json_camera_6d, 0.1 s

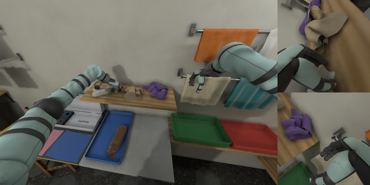R 276 -26 495, 0 80 59, -8 -59 80, 44, tips 13 11 105, 17 68 105, 4 67 105. L -160 -12 720, -4 63 78, -98 14 -16, 33, tips 13 -17 105, 17 -64 106, 4 -61 105. Base. Head 9 36. Camera 769, 0 -81 -59
{"right": {"position": [0.276, -0.026, 0.495], "rotation": [-0.997, 0.046, -0.066, -0.080, -0.593, 0.801], "gripper": 0.044, "thumb": [0.013, 0.011, 0.105], "index": [0.017, 0.068, 0.105], "middle": [0.004, 0.067, 0.105]}, "left": {"position": [-0.160, -0.012, 0.720], "rotation": [0.207, 0.768, -0.606, -0.977, 0.136, -0.162], "gripper": 0.033, "thumb": [0.013, -0.017, 0.105], "index": [0.017, -0.064, 0.106], "middle": [0.004, -0.061, 0.105]}, "base": [0.000, 0.000, 0.000], "head": [0.149, 0.621]}

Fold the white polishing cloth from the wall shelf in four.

{"right": {"position": [0.276, -0.026, 0.495], "rotation": [-0.997, 0.047, -0.065, -0.080, -0.594, 0.800], "gripper": 0.045, "thumb": [0.012, 0.010, 0.104], "index": [0.017, 0.068, 0.105], "middle": [0.004, 0.067, 0.105]}, "left": {"position": [-0.161, -0.011, 0.721], "rotation": [0.205, 0.767, -0.607, -0.978, 0.131, -0.165], "gripper": 0.023, "thumb": [0.013, -0.022, 0.105], "index": [0.017, -0.058, 0.106], "middle": [0.004, -0.056, 0.105]}, "base": [0.000, 0.000, 0.000], "head": [0.149, 0.622]}
